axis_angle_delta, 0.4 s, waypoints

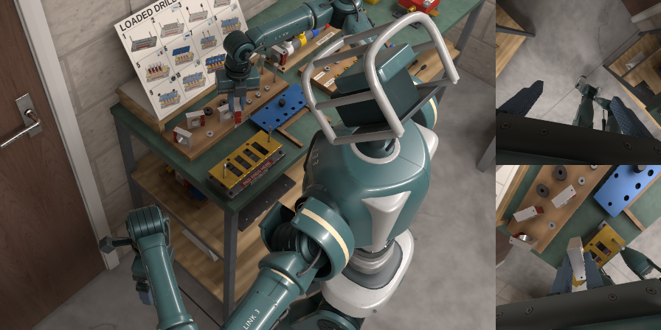R 449 -135 183, 0 0 -100, -71 -71 0, 19. L 303 382 186, 0 0 -100, 39 -92 0, 110. Base. Camera -129 747 1286, 31 -52 -79, -83 -56 4

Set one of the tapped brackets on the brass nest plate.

right position: -4.9 7.5 -2.8; rotation: 0.01 -0.01 1.00 22.1; gripper: 0.9
left position: 0.0 0.0 0.0
base: 0.0 0.0 0.0
